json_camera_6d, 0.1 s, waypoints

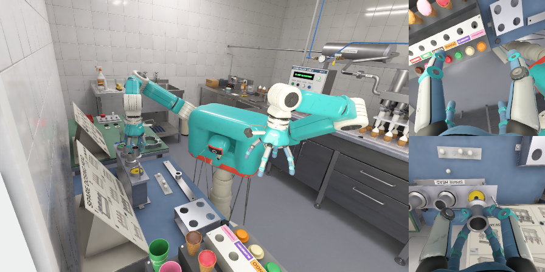R -311 58 920, -8 92 38, -23 36 -90, 30, tips 0 -20 122, 22 0 123, 0 23 123, -21 0 123. L 203 87 650, -8 92 39, -83 -28 48, 126, tips 0 73 123, 73 0 123, 0 -73 123, -73 0 123. Base. Camera 736, 8 -92 -39
{"right": {"position": [-0.311, 0.058, 0.920], "rotation": [0.969, 0.163, -0.186, -0.234, 0.357, -0.904], "gripper": 0.030, "thumb": [0.000, -0.020, 0.122], "index": [0.022, 0.000, 0.123], "middle": [0.000, 0.023, 0.123], "ring": [-0.021, 0.000, 0.123]}, "left": {"position": [0.203, 0.087, 0.650], "rotation": [-0.548, 0.289, -0.785, -0.833, -0.279, 0.478], "gripper": 0.126, "thumb": [0.000, 0.073, 0.123], "index": [0.073, 0.000, 0.123], "middle": [0.000, -0.073, 0.123], "ring": [-0.073, 0.000, 0.123]}, "base": [0.000, 0.000, 0.000]}

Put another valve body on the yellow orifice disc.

{"right": {"position": [-0.313, 0.074, 0.928], "rotation": [0.969, 0.164, -0.186, -0.234, 0.358, -0.904], "gripper": 0.015, "thumb": [0.000, -0.005, 0.115], "index": [-0.003, 0.002, 0.109], "middle": [0.001, -0.004, 0.109], "ring": [0.001, 0.002, 0.111]}, "left": {"position": [0.204, 0.087, 0.649], "rotation": [-0.547, 0.289, -0.786, -0.833, -0.279, 0.478], "gripper": 0.126, "thumb": [0.000, 0.073, 0.123], "index": [0.073, 0.000, 0.123], "middle": [0.000, -0.073, 0.123], "ring": [-0.073, 0.000, 0.123]}, "base": [-0.001, 0.000, 0.000]}
